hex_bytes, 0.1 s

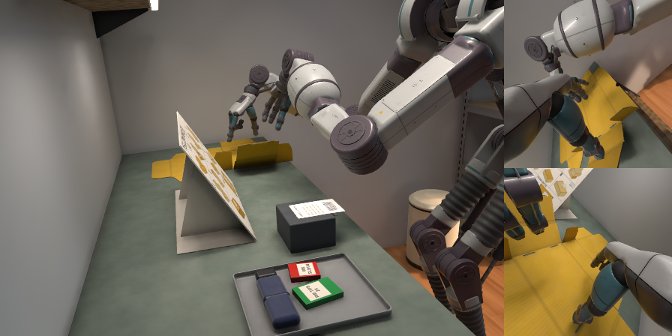R -67 406 1617, -1 100 0, -80 0 -60, 76, tips 21 -6 153, 21 127 153, 9 55 93. L 55 325 1452, -37 93 -7, 20 1 -98, 115, tips 22 11 152, 30 -122 154, 6 -127 155. Base. Camera 489, -2 32 95, 100 8 0

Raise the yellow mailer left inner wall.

8008008008008008007A280182F8068027D48058008008008207F380B8008008002D18017D880080082D7FF80082B800800800800
